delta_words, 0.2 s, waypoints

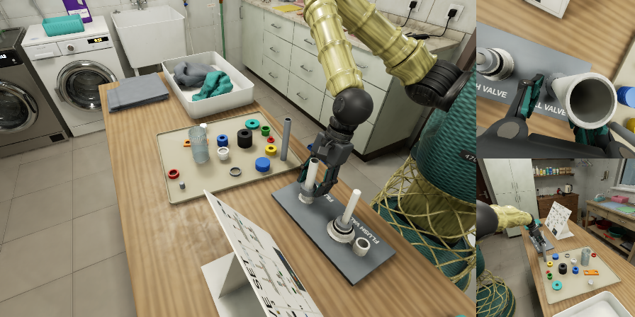R 196 543 488, -26 95 -16, -54 -1 84, 53. Camera 612, -2 67 74, 100 3 0

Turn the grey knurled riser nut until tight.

R left 4 away 5 ccw 19
